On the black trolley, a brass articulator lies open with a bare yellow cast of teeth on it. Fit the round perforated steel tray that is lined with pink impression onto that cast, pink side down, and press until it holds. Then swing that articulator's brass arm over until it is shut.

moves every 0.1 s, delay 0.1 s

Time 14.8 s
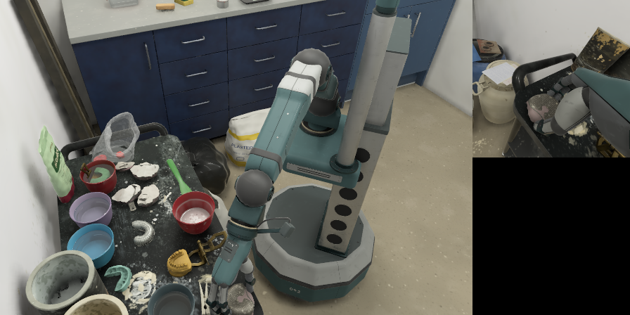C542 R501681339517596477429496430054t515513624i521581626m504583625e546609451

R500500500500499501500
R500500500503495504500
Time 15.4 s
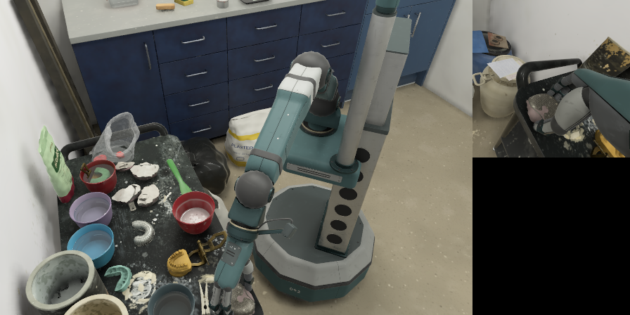C542 R501681339511598486440495420054t515512625i522581625m504582625e546611450

R501501499507485510500
R502501500506485510500
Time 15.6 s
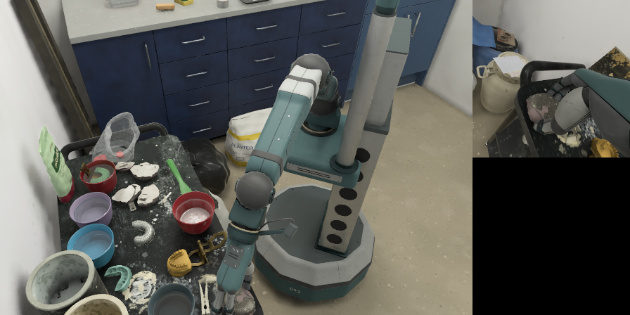C542 R501681339504600492450495414054t515512625i522581625m504582625e546612449

R502501500505485510500
R502502500505485511500
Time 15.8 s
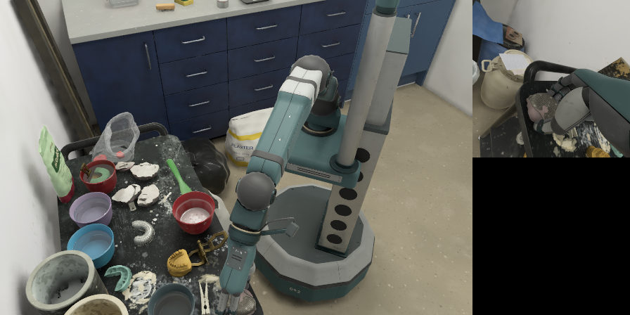C542 R501681339498600495459495409053t515512625i522581625m504581625e546612448

R502502500505485511500
R502502500504485511500
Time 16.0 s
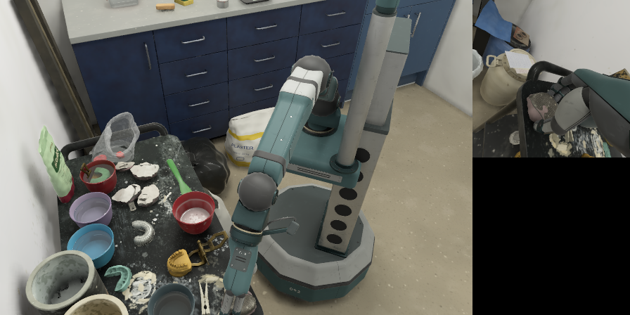C542 R501681339490599498470495405053t515513624i522581625m504580625e546612448

R502502501503486511500
R502503501502488509500m501493499
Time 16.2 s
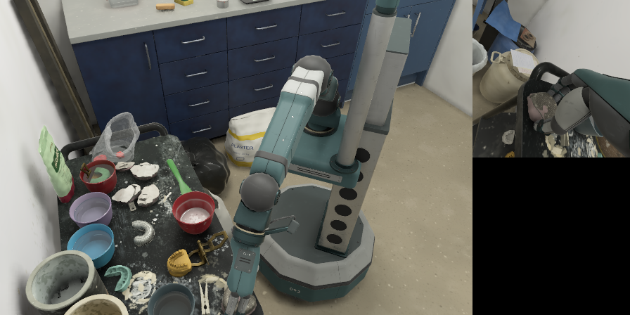C542 R501681339482598499480495402053t515513624i522581625m504580625e547612448

R501501501502491507500
R500496501501495504500
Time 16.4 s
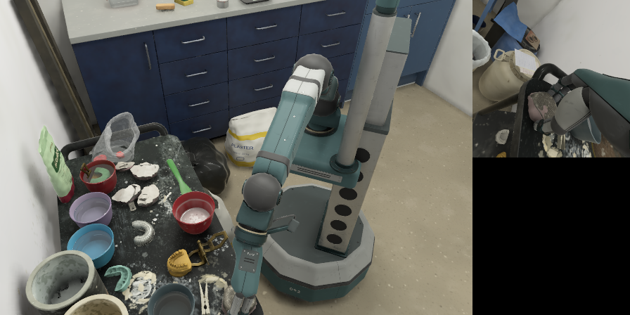C542 R501681339476597498488495401053t515513624i522581625m504580625e547612449

R500488501
R499474502
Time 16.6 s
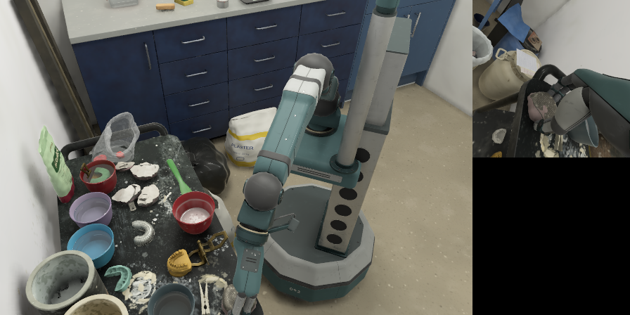C542 R502680339474597498491495401053t515513624i522581625m504580625e548611449

R496463503
R487459509500503499500
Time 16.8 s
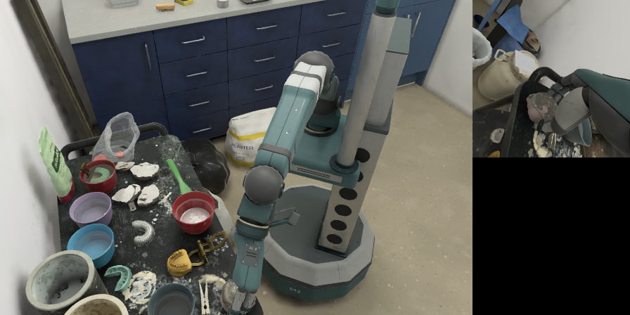C542 R501673339474596498491495401053t515513624i522581625m504580625e548610450

R477464516500506498500
R466476523500509498500
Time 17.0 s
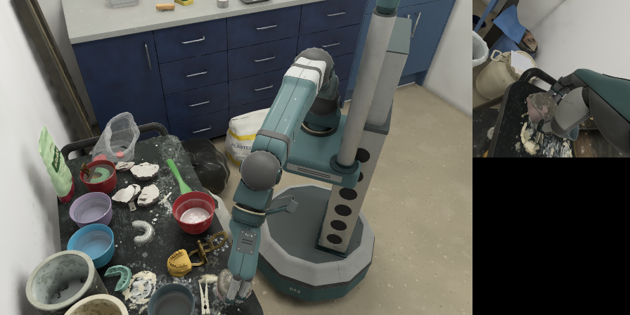C542 R499667340474597498490495401053t515513624i522581625m504580625e548609451

R459489527500511498500
R456497529499511497500
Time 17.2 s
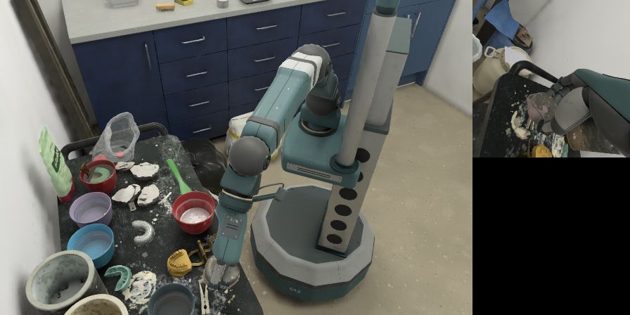C542 R491661346476597500482496402053t515513624i522581625m504580625e546608453

R456499529499511498500
R458501529499511498500
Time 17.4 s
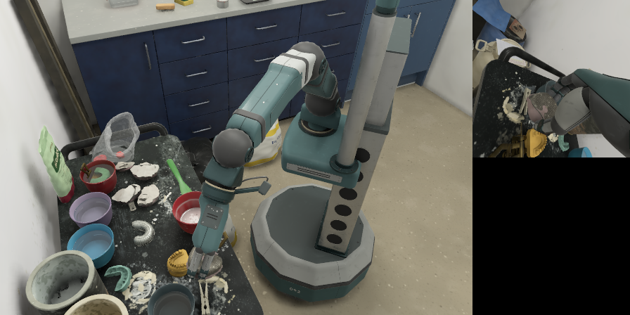C542 R482661352478598501473495404053t515513624i522581625m504580625e543607456

R462504526500510498500
R473509518500507498500
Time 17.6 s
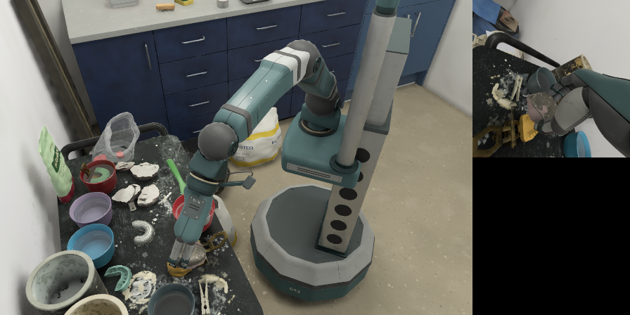C542 R475661356479598502468495405053t515513624i522581625m504580625e540607458

R485513510
R494510504500501500500
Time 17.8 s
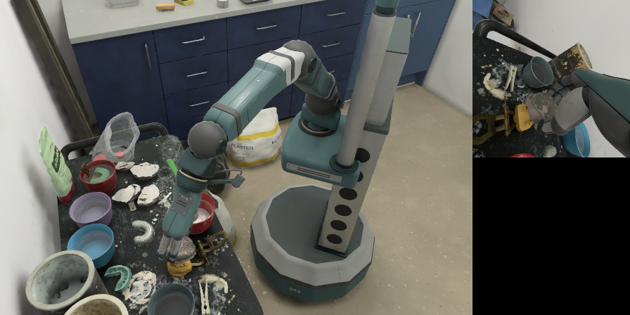C542 R469664360481598504462496408053t515513624i522581625m504580625e538607459

hold
hold
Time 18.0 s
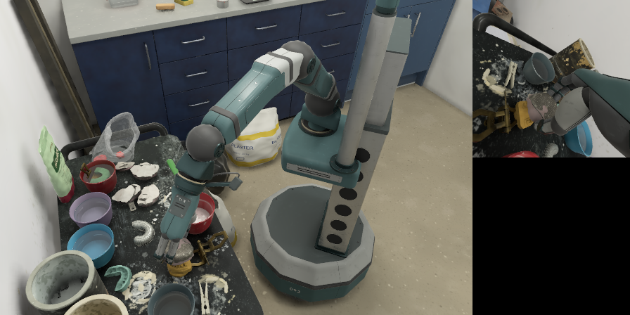C542 R468665361481598504461496408053t515513624i522581625m504580625e537608459

hold
R501509502498502500500
R502519504496504499500
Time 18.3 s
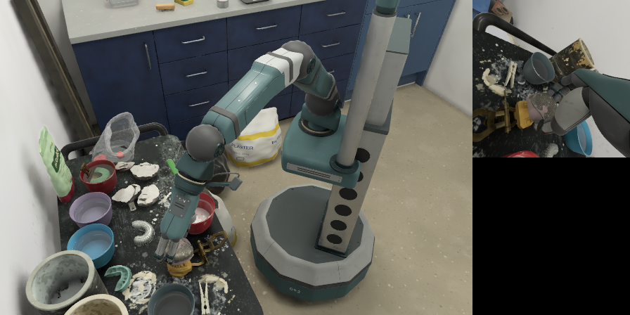C542 R468665361481598504461496408053t515513624i522581625m504580625e537608459

R502521504
R501516502
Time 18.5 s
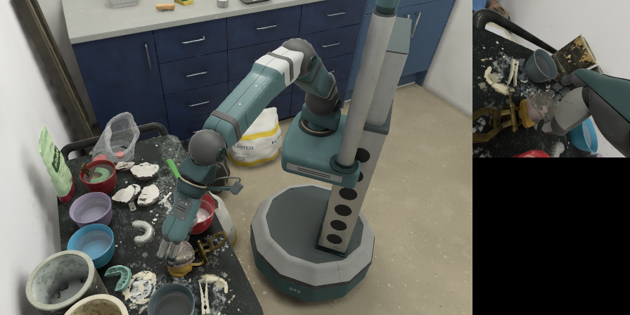C542 R468670362482598501458493409053t515513624i522581625m504580625e538607460

R501512500500501500500
R500510500
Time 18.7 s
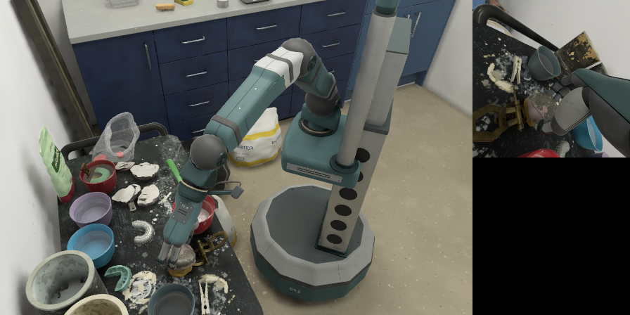C542 R468673362482598501458493409053t515513624i522581625m504580625e538607460

R500509500500500500500t503527495i497481497
R500509500
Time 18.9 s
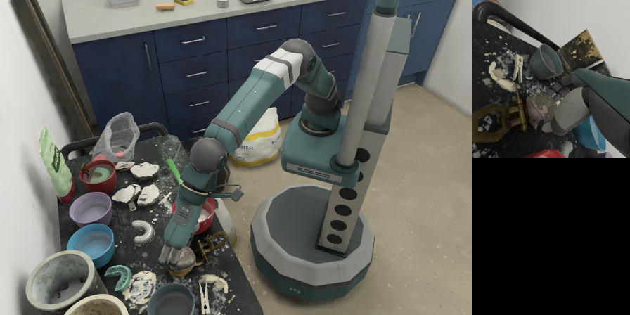C542 R468675362482598501458493410053t515513624i522581625m504580625e538607459

R501511500
R500515500
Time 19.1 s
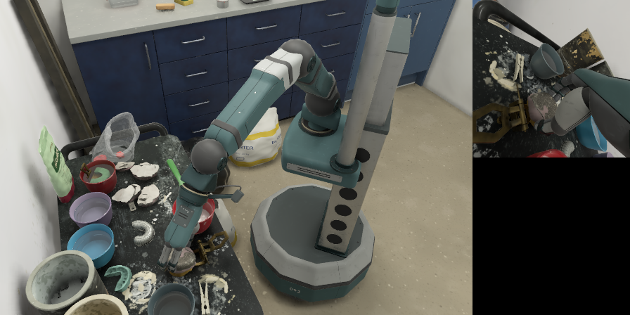C542 R468676362482598500458492410053t514513624i521581625m504580625e538607459

R500519500
R500521500t503527495i500482498
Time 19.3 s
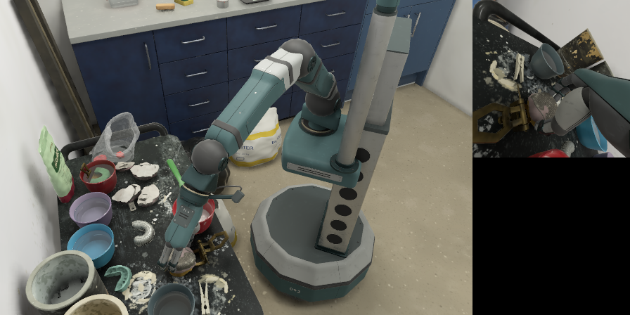C542 R468676362482598499458492410053t514513624i520581625m503581625e538607459

R500521500
hold
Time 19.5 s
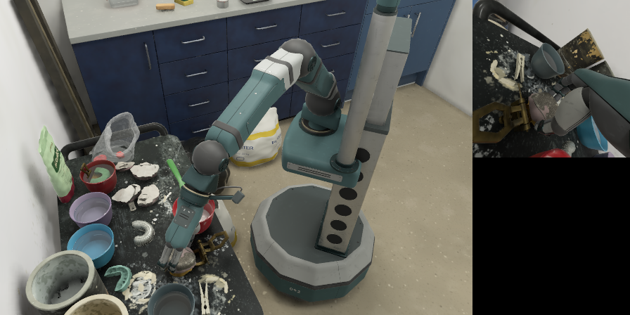C542 R468677362481598499458491410054t514512624i520581625m503581625e538607459

hold
R500511500
R500505500t502521497i500486498m501494499
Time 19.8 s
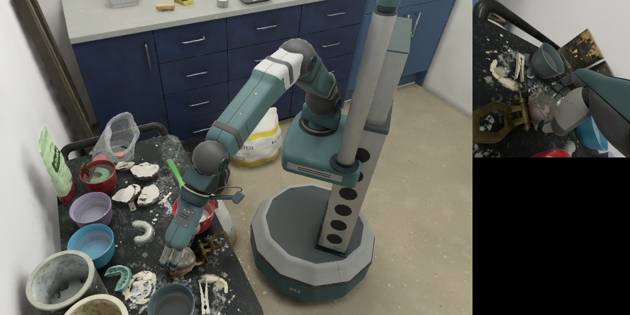C542 R468677362481598499458491410054t514512624i521581625m503581625e538607459

R500504499t500507500i500495500m500498500
R500504498t499499500i500501500m500501500
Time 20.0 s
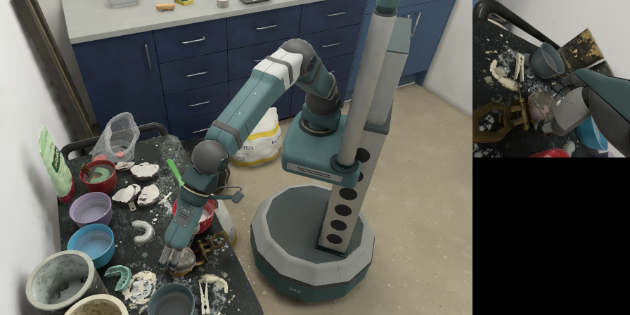C542 R468676362482598499458492410054t515513624i521582625m503581625e538607459

Rt499497500i499503500m500503500
Rt500496500i500505500m500506500
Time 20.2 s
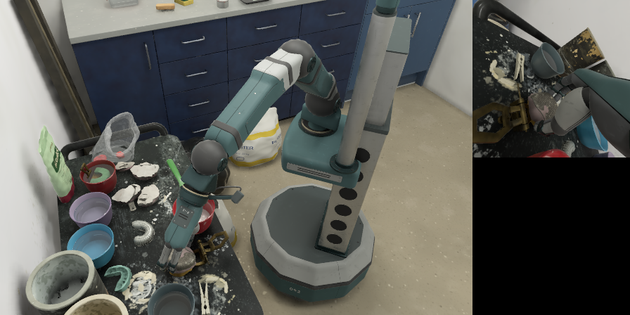C542 R468676362482598500458492410056t514511624i521582625m503581625e537607459

R500502500500500500500t500495500i500506500m500506500
R500500500t501497500m501504501
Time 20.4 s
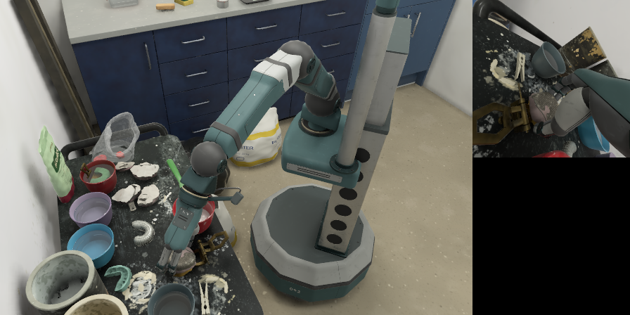C542 R468677362482598501458493410061t514508624i521585625m503584625e537608459

Rt501499500i500501500m501501501
Ri500499500
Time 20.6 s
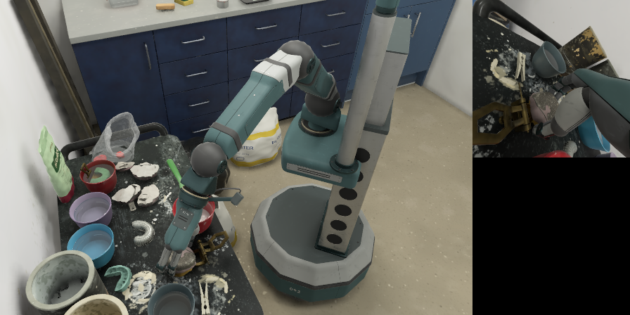C542 R468678362482598500458493410067t514506624i521588625m503587625e537608459

Ri500498500m500499500
Rt500501500
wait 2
R501487500
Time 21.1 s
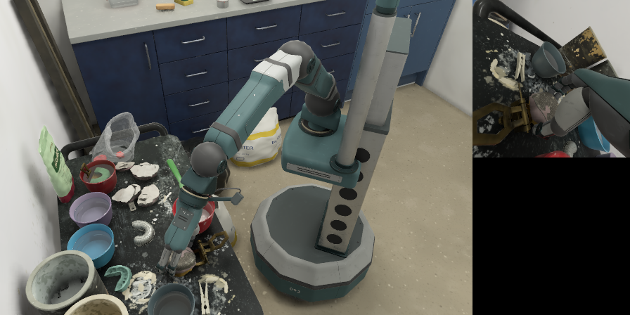C542 R468677362482598500458493410065t515506624i521587625m504587625e537608459

R503474501499500500500
R514469504494501502500
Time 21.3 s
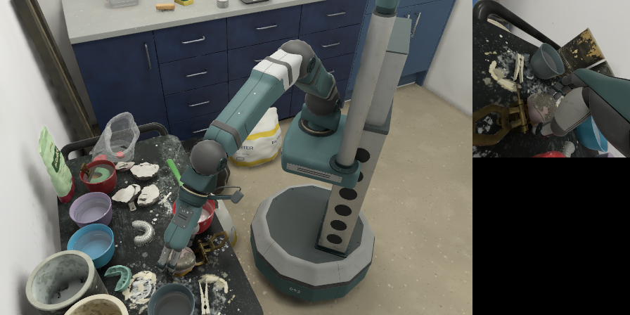C542 R468674361482598500458493410065t515507624i521587625m504587625e537607459

R526473508489502503500
R535478510484503503500
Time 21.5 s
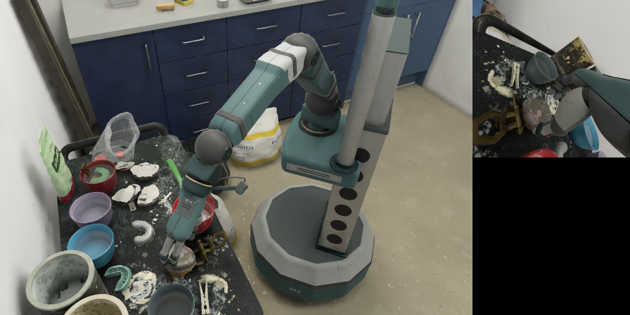C542 R470669362481598497457489410065t515507624i521587625m504587625e540604462

R539483511482503503500
R541487512482502502500
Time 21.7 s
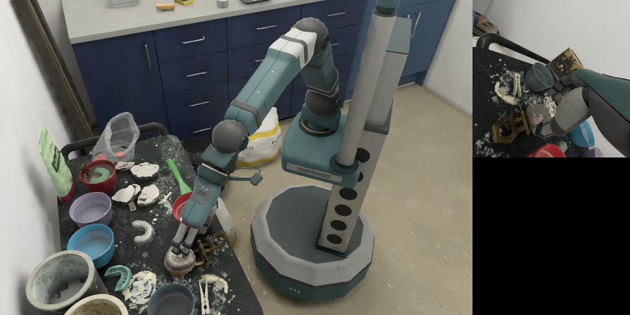C542 R477664364479597487456479413065t515507624i521587625m504587625e546597468

R539490512482501502500
R531502509485501501500
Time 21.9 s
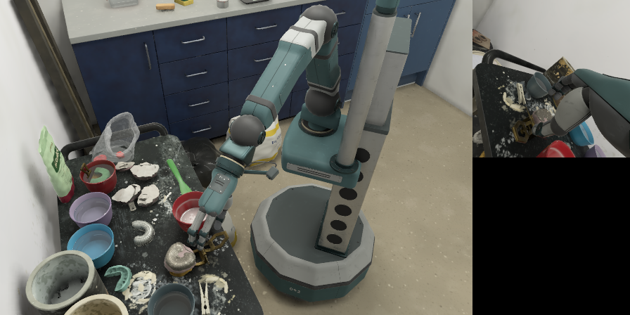C542 R485661366477594474455466417065t515507624i521587625m504587625e552592475

R521515505490500500500
R510521501495500500500
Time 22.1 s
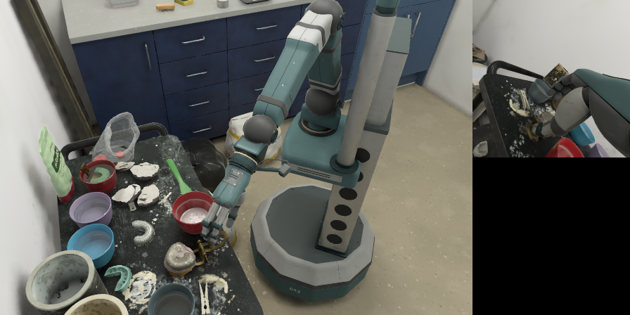C542 R493661368476589462455455423065t515507624i521587625m504587625e556589480

R503519499
R500512499
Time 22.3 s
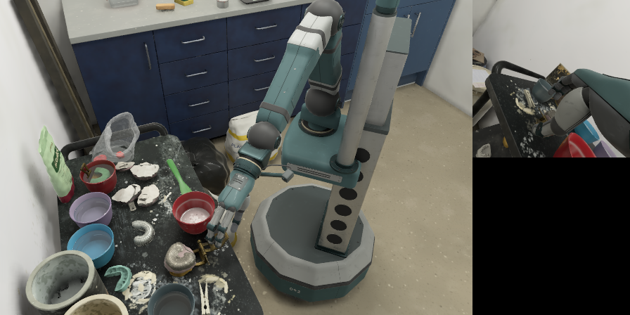C542 R495666368476588459455453424065t515507624i521587625m504587625e556589480

hold
hold
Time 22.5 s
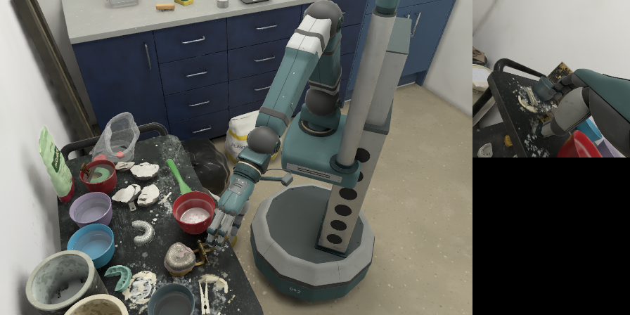C542 R494668368476588459455453424065t515507624i521587625m504587625e556590478

R500500500
hold
R495501498500501499500
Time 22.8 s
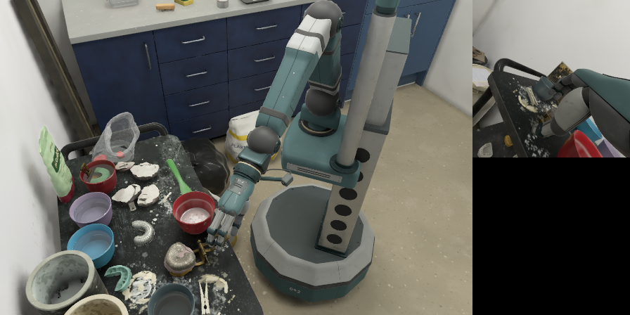C542 R494668368476588460455453424065t515507624i521587625m504587625e556590478

R489501496
R488494495501501500500
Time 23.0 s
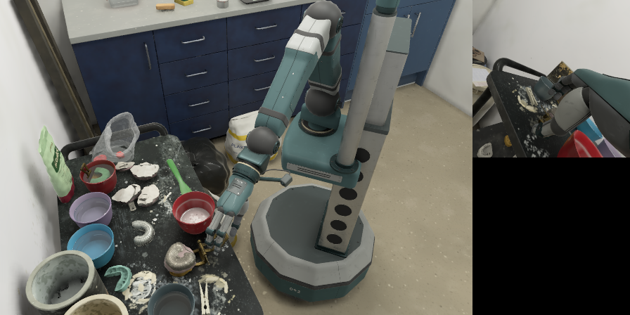C542 R493668367476588460454453425065t515507624i521587625m504587625e555590478

R489485496500501500500
R489479497
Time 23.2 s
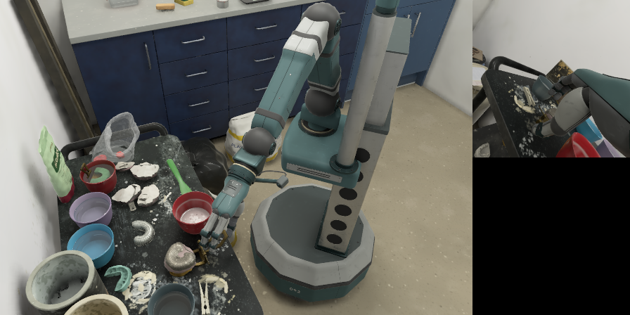C542 R491667366476589461454454424065t515507624i521587625m504587625e554591477

R487480496500501500500
R484481494500502500500
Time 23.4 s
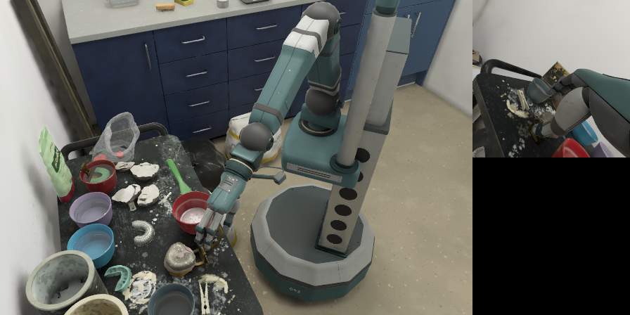C542 R488662365476589460453453425065t515507624i521587625m504587625e554591477

R481483493500502500500
R479487491500502500500
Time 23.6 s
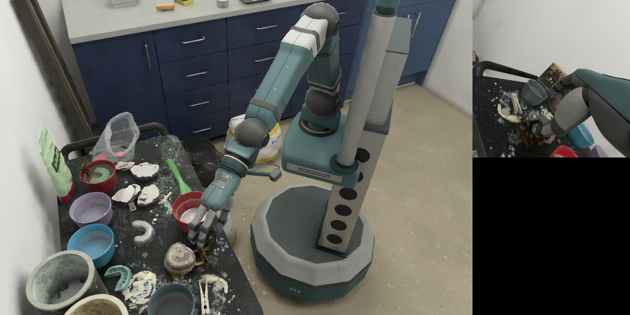C542 R485658364475589461452454426065t515507624i521587625m504587625e553591477

R477491490500502500500
R475495491500502500500
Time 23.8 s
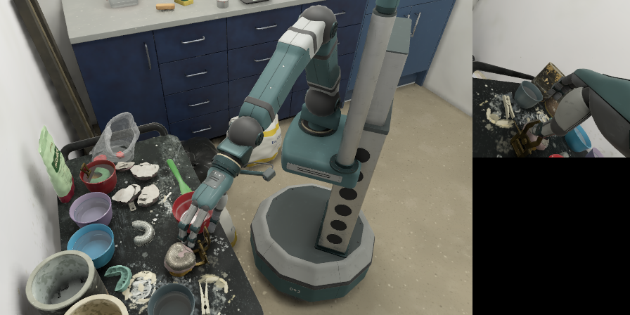C542 R482657362475589461451454426065t515507624i521587625m504587625e552592475

R475499491500502501500
R477503491499502501500
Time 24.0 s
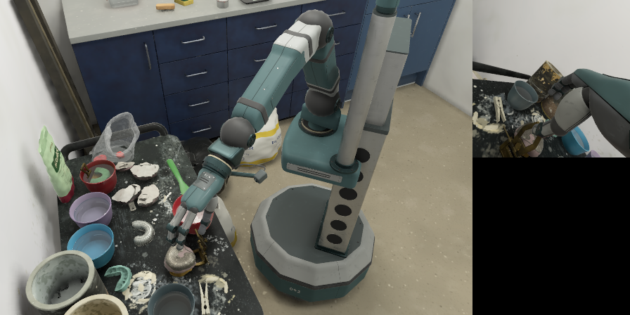C542 R477655360474589462450454427065t515507624i521587625m504587625e549594473

R478507492499502500500
R480510493500502500500
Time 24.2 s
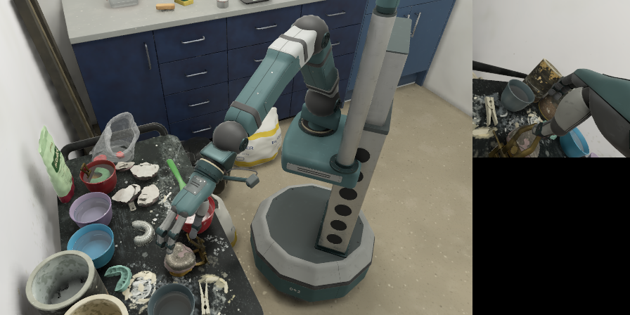C542 R471656358473589462448454428065t515507624i521587625m504587625e546596470

R482513493
R486514494500501500500
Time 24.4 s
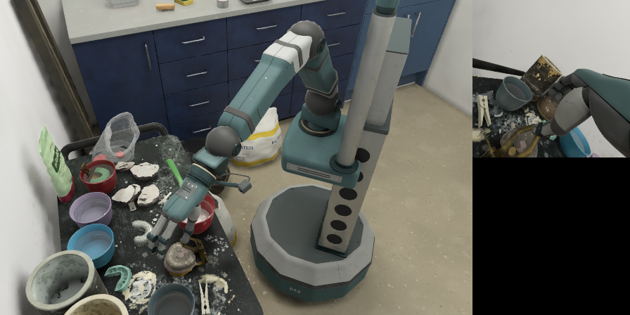C542 R467659356473589463447454428065t515507624i521587625m504587625e544599467

R489514496499501500500
R492512498
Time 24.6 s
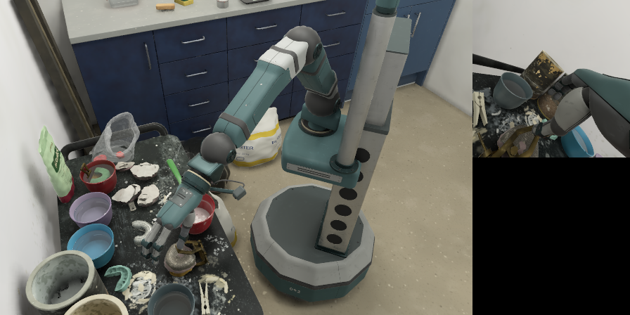C542 R464662355473589463447454429065t515507624i521587625m504587625e541601465

R494511499
R496509499
